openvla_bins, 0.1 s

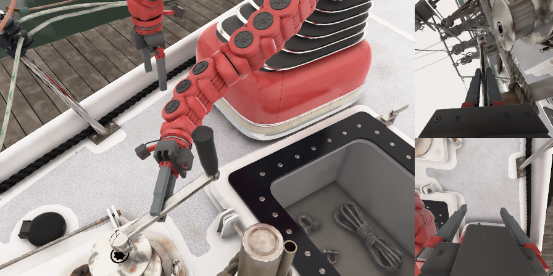R -133 -158 925, 1 69 73, -50 -63 60, 80. L -88 135 658, -14 77 -62, 30 63 71, 13. Camera 877, -1 -69 -73

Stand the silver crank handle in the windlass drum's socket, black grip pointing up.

128 128 128 128 128 128 255 127 129 128 128 128 128 0
